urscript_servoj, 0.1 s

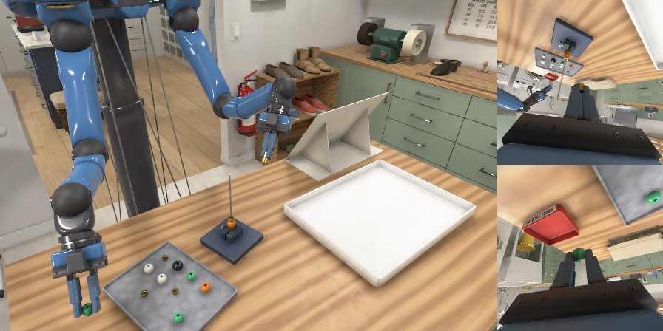R joints 30 29 78 0 -68 0, 657 -552 129, 56 -32 -77, 50 87 0, 23. L joints -4 33 90 43 -96 -50, 653 26 242, 27 -69 -67, 93 36 0, 5. Torso joints 733. Base. Camera 1186 -654 730, -57 64 -52, 75 66 0
servoj([0.5291, 0.5143, 1.3658, 0.0019, -1.1826, -0.0080]) # right
rq_move(192) # right
servoj([-0.0680, 0.5705, 1.5711, 0.7426, -1.6691, -0.8737]) # left
rq_move(242) # left
set_torso([0.733])
set_base([0.000, 0.000, 0.0000])

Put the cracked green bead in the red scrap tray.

servoj([0.5813, 0.5743, 1.1841, -0.0244, -1.0365, 0.0203]) # right
rq_move(213) # right
rq_move(255) # left
set_base([0.000, 0.000, 0.0002])
